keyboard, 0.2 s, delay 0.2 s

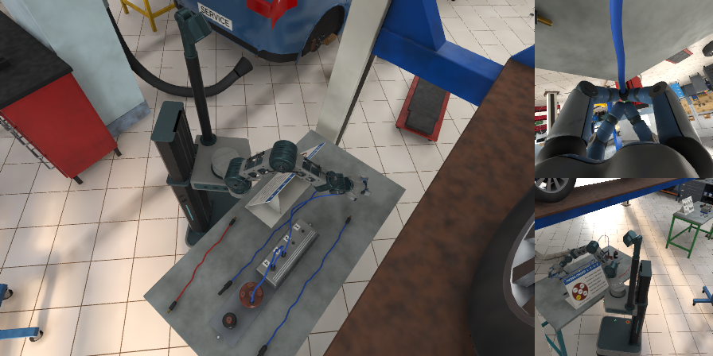R 520 1224 689, 71 65 28, 39 -68 62, 10, tips 0 -20 155, 20 0 156, 0 9 150, -8 0 149. Base. Camera 1363, 4 86 52, 100 -4 0

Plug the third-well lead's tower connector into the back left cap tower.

> a11 r16 s25 i5 e10 j1 x10
